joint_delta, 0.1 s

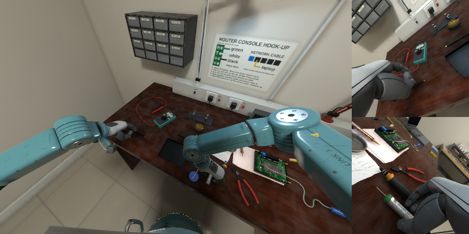R joints 84 13 -118 99 87 -95 -154, 336 -144 768, 0 0 -100, -43 -90 0, 29, tips 15 25 125, 21 69 126, 4 69 125. L joints 30 60 -34 138 37 -80 48, 417 240 903, 0 0 -100, -99 17 0, 0, tips 33 -78 95, 29 -110 121, 5 -40 64. Torso joints 288. Base. Head 3 47. Camera 155 5 1343, 68 4 -73, 6 -100 0

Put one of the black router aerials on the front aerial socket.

R510505507514508492505501t500499500i500499500m500500500 Lt501500500i500500500m500500500 B500500500 E499500
